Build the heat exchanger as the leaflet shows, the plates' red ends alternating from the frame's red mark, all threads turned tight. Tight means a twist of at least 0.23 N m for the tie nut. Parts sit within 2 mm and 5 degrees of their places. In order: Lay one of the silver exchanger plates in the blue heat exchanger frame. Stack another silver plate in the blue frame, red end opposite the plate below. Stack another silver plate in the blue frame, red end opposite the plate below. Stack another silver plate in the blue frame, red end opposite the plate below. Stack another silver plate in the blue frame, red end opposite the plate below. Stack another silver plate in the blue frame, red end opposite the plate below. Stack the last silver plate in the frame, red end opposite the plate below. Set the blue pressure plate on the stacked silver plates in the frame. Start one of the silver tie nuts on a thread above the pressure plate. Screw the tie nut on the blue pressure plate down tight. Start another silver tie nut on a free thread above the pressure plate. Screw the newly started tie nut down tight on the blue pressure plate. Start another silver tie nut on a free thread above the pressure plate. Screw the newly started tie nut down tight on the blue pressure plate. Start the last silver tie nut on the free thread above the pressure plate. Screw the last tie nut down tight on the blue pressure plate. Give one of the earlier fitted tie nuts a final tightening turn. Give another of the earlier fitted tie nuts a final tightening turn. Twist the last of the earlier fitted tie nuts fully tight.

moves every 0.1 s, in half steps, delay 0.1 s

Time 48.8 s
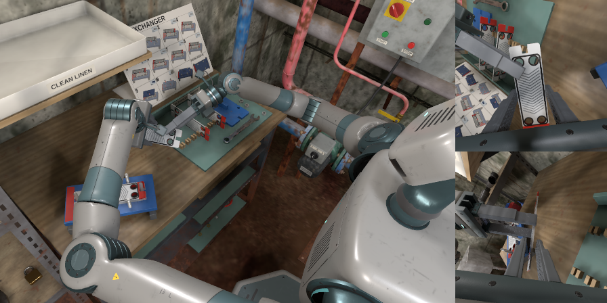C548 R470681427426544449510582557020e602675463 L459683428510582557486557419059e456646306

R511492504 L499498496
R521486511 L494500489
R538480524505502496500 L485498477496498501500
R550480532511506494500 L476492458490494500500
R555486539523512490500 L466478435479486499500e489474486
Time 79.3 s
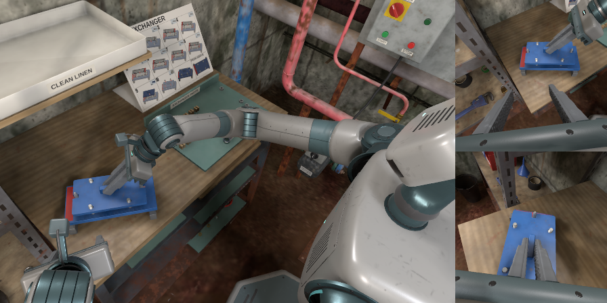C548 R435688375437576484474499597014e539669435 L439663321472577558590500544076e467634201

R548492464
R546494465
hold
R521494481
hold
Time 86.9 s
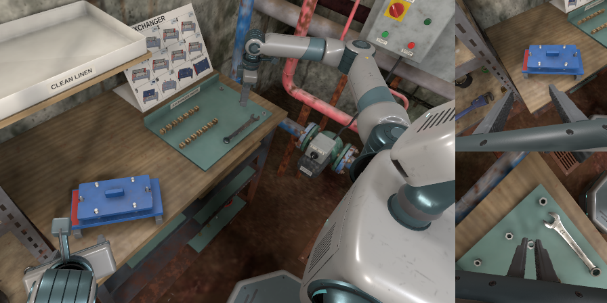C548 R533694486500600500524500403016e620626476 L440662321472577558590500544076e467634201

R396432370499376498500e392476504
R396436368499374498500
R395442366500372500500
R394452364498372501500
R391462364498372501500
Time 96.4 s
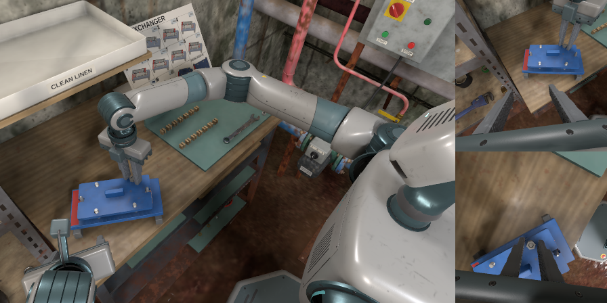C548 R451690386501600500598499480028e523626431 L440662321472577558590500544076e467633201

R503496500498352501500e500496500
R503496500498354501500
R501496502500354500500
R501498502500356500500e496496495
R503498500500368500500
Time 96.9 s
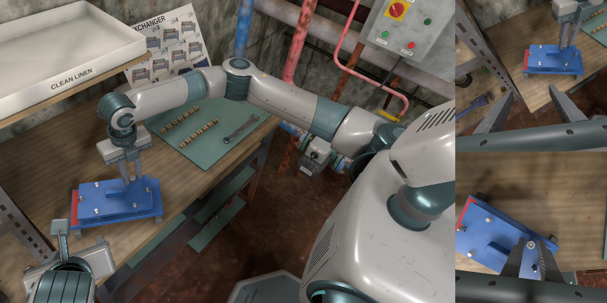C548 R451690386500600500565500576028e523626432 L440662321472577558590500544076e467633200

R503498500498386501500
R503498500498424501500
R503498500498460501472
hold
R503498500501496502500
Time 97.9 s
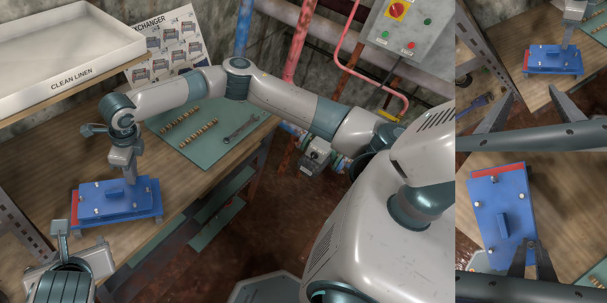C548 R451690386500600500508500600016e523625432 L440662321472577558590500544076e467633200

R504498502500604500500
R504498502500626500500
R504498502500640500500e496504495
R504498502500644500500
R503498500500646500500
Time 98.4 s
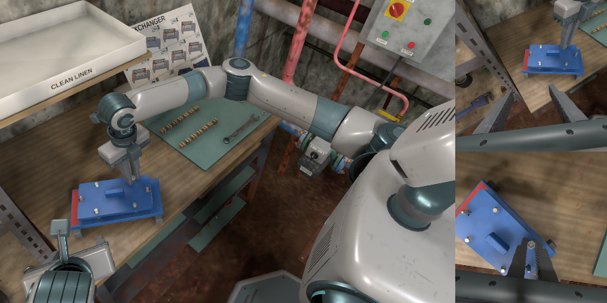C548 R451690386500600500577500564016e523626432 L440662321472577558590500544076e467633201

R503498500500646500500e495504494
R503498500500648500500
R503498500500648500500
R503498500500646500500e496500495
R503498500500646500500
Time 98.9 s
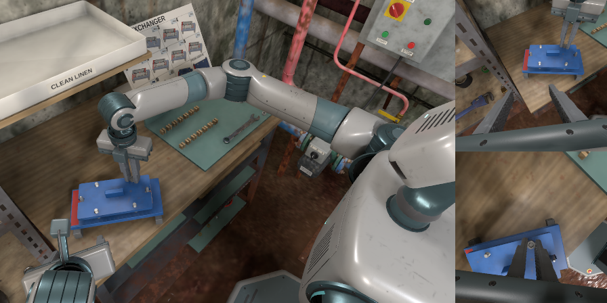C548 R451690386500600500593500464016e523627432 L440662321472577558590500544076e467634201

R503498500500646500500
R503498500500648500500
R503498500500648500500e496506495
R503498500500646500500
R501498502500646500500
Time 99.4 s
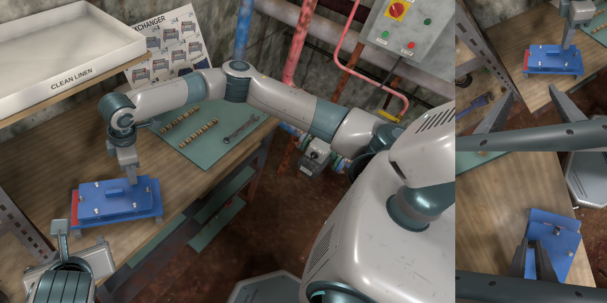C548 R451690386500600500514500401016e523628432 L440662321472577558590500544076e467634201

R501498502500646500500
R501498502500648500500e496504495
R501498502500648500500
R501498502500648500500
R501498502500646500500
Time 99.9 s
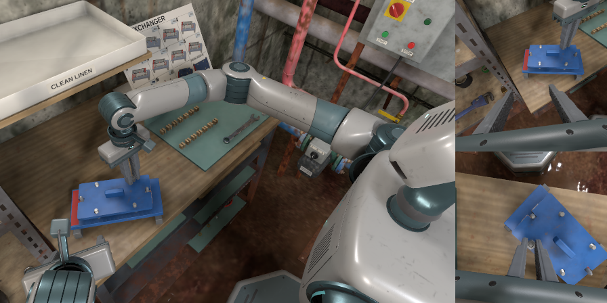C548 R451690386500600499421500439016e523629432 L440662321472577558590500544076e467633201

R502498503500646500500e496508495
R502498503500644500500
R502498503500632500500
R502498503500614500500
R502498503500576500500
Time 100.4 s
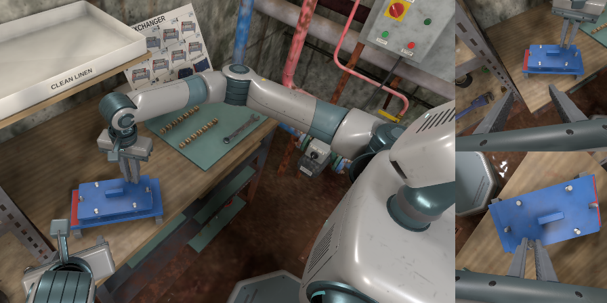C548 R451690386500600500406500534016e523631432 L440662321472577558590500544076e467633201

R501498502500540500512
hold
R503498500500498500500
R504498499500470500500e499494498
R504498499500438500500
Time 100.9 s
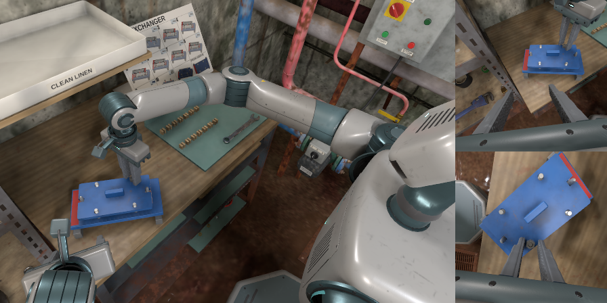C548 R451690386500600500417500555028e523632431 L440662321472577558590500544076e467633201

R503498500500404500500
R503498500500380500500
R503498500500368500500e499492498
R503498500500362500500
R503498500500360500500
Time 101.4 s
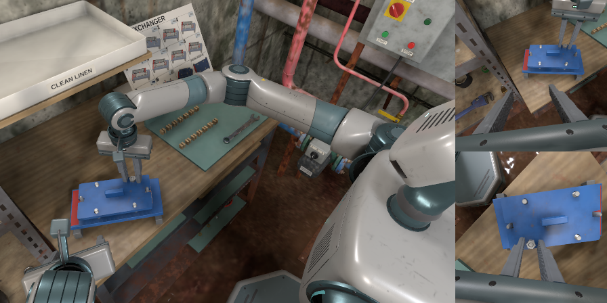C548 R451690386500600500401500484028e523630432 L440662321472577558590500544076e467633201

R503498500498360501500e499494498
R503498500498360501500
R504498502500360500500
R504498502500360500500
R503498500500360500500e498488497
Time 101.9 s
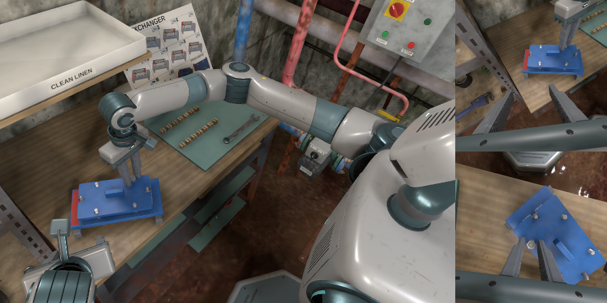C548 R451690386500600499461499408028e523629432 L440662321472577558590500544076e467633200

R503498500500360500500
R503496500500360500500
R503496500500360500500
R503498500498360501500
R503498500498360501500e498498497
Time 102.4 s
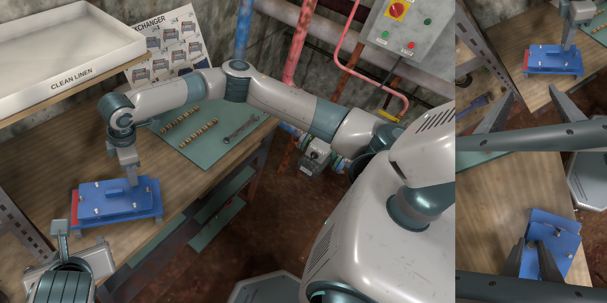C548 R451690386501600500557499418028e523627431 L440662321472577558590500544076e467634201

R503500500498360501500
R503498500501360502500
R503498500501364502500e498496497
R503498500501374502500
R501498502498392501500
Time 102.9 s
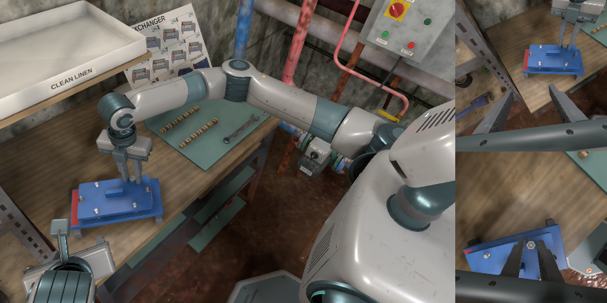C548 R451690386501600500600499503028e523626432 L440662321472577558590500544076e467633201

R501498502498428501500
R502498503500462500472
R503498500500486500500
hold
hold
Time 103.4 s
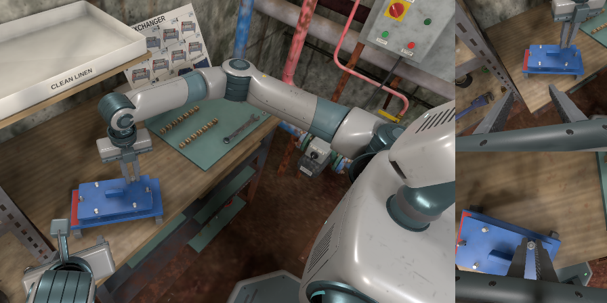C548 R451690386500600500590500543016e523626432 L440662321472577558590500544076e467633201

hold
hold
R503498500500532500500e496498495
R503498500500566500500
R503498500500600500500
R503498500500620500500e496504495
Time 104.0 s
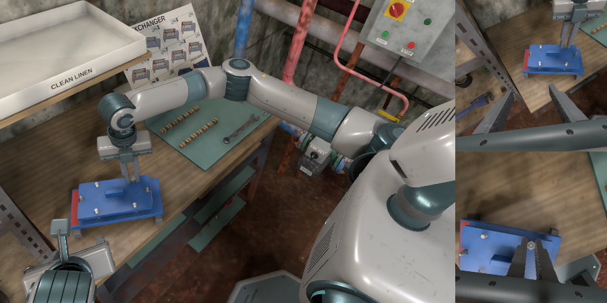C548 R451690386500600500599500514016e523626432 L440662321472577558590500544076e467633200

R503498500500632500500
R503498500500638500500
R503498500500640500500e498502497
R503498500500640500500
R503498500500640500500
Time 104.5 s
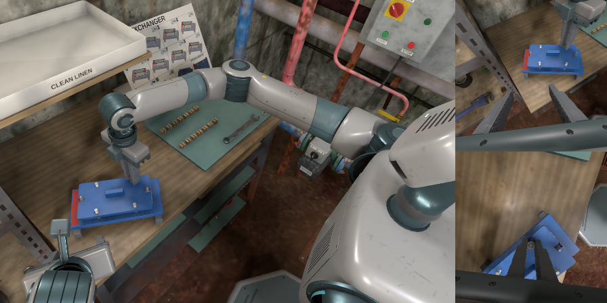C548 R451691386500600500560500420016e523627432 L440662321472577558590500544076e467633201

R503498500500640500500
R501498502500640500500e496506495
R501498502500640500500
R501498502500640500500
R501498502500640500500
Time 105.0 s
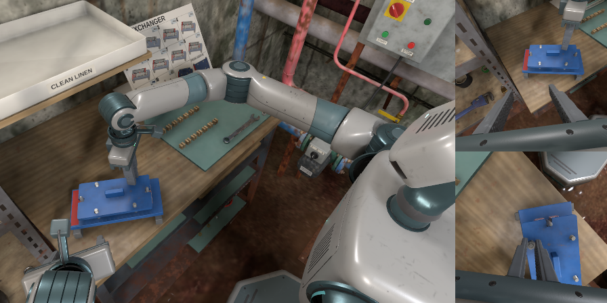C548 R451691386500600499474500404016e523628432 L440662321472577558590500544076e467633201

R501498502500640500500e496504495
R501498502500640500500
R501498502500640500500
R501498502500640500500
R502498503500640500500e496508495
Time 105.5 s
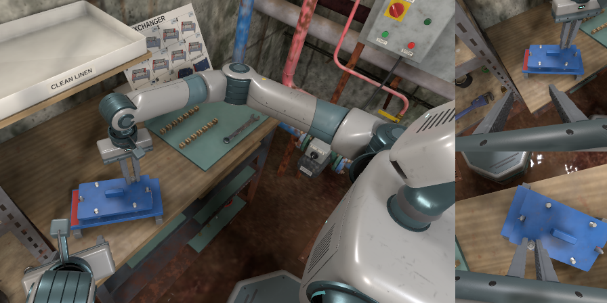C548 R451691386500600499402500480016e523630432 L440662321472577558590500544076e467633201

R502498503500638500500
R502498503500626500500
R502498503500608500500
R502498503500572500500e496502495
R502498503500538500512
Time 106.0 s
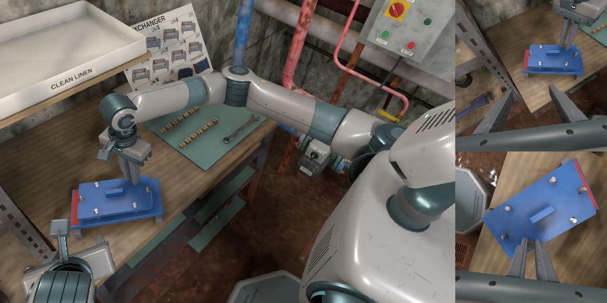C548 R451691386500600500414500552016e523632431 L440662321472577558590500544076e467633201

hold
R504498502500498500500
R503498500500470500500
R504498499500436500500
R503498500500404500500
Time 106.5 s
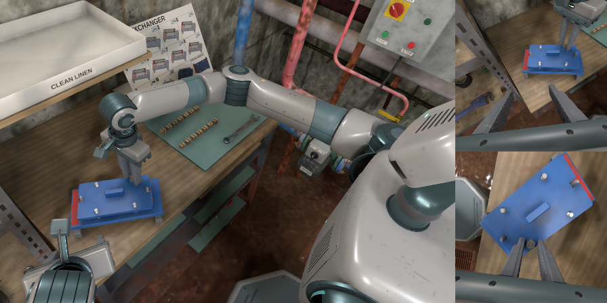C548 R451691386500600500410500544028e523631432 L440662321472577558590500544076e467633201

R503498500500380500500e499490498
R503498500500368500500
R503498500500362500500
R503498500498362501500
R503496500498360501500
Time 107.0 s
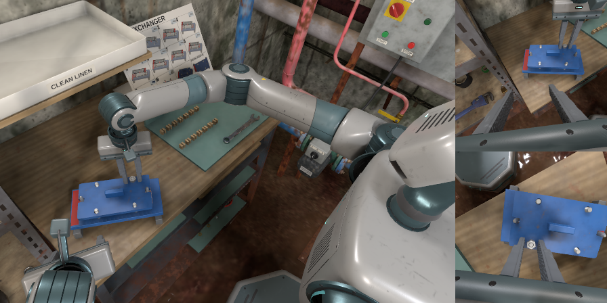C548 R451691386500600499410500456028e523630432 L440662321472577558590500544076e467633201

R503496500500360500500e498490497
R503498500500360500500
R503498500500360500500
R503498500500360500500
R503498500500360500500e496490495
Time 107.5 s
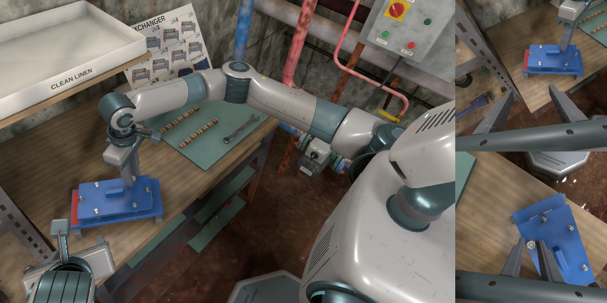C548 R451691386501600499500499400028e523628432 L440662321472577558590500544076e467634201

R503498500500360500500
R503498500498360501500
R503498500498360501500
R504498502498360501500
R504498502501360502500e498496497
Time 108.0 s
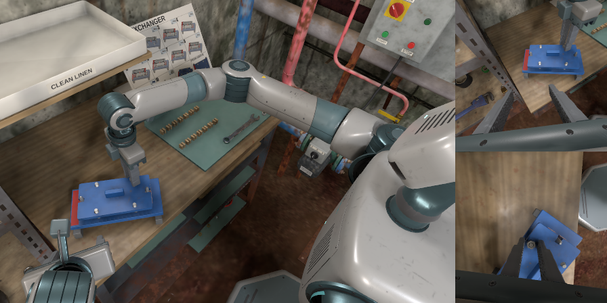C548 R451691386501600499579499438028e523627432 L440662321472577558590500544076e467634201

R503498500501360502500
R503498500501364502500
R503498500500374500500e498492497
R503498500500392500500
R501496502498428501500
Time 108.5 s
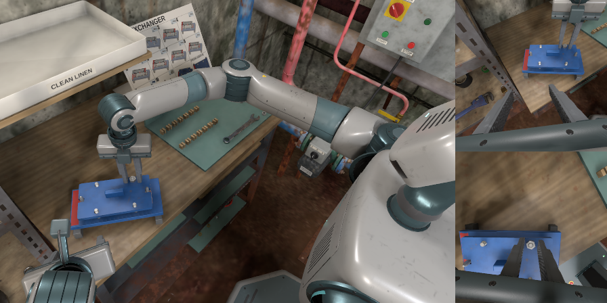C548 R451691386501600501596499527028e523626432 L440662321472577558590500544076e467633201

R501498502498462501472
hold
R503498500500496500500
hold
hold
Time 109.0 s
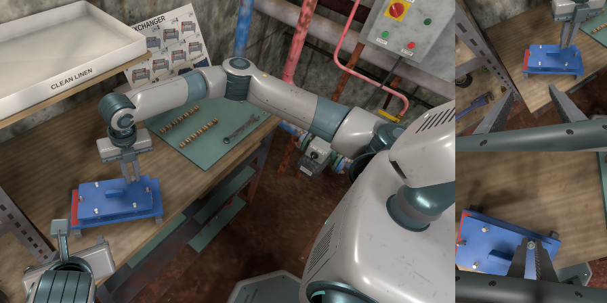C548 R451691386500600500590500543016e523626432 L440662321472577558590500544076e467633201

hold
R503498500500534500500
R503498500500570500500
R503498500500606500500
R503498500500628500500e496504495
R503498500500640500500
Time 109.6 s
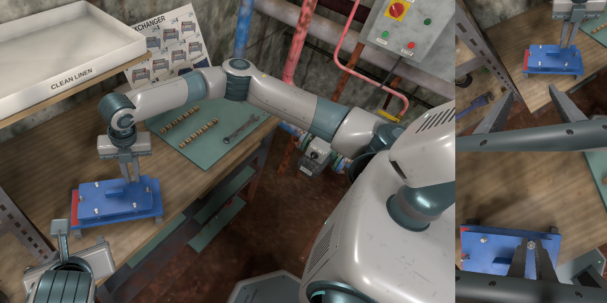C548 R451691386500600500600500503016e523627432 L440662321472577558590500544076e467633201

R503498500500644500500
R503498500500644500500
R503498500500644500500e496506495
R503498500500646500500
R503498500499646498500e496504495
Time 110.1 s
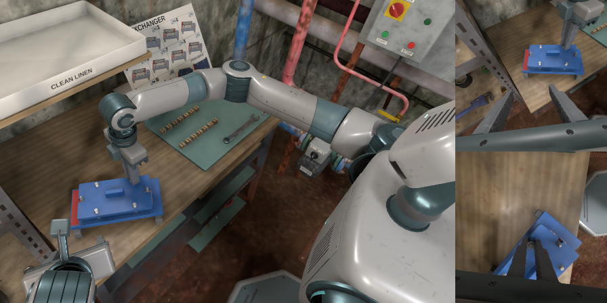C548 R451691386500600500554500416016e523628432 L440662321472577558590500544076e467633201

R501498502499646498500
R501498502499646498500
R501498502500646500500e496506495
R501498502500646500500
R501498502500642500500
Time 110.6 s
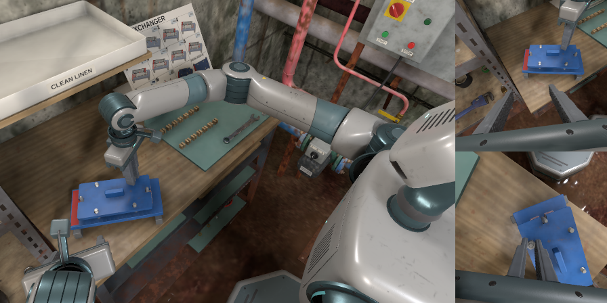C548 R451691386500600499455499411016e523629432 L440662321472577558590500544076e467634201

R501498502500630500500e496504495
R501498502500604500500
R502498503500564500500
hold
R502498503
